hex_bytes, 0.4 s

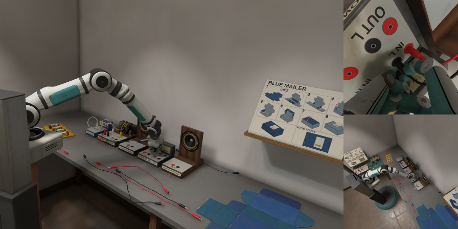R -40 717 1529, 5 80 60, 64 -49 60, 23, tips 0 24 109, 15 1 143, -16 -18 81, 0 11 143, -16 -5 147. Base. Camera 787, 3 30 95, 100 -9 0

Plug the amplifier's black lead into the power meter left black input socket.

8508867B1800800800DFA800800800800800800800800800800800800800800800800800800
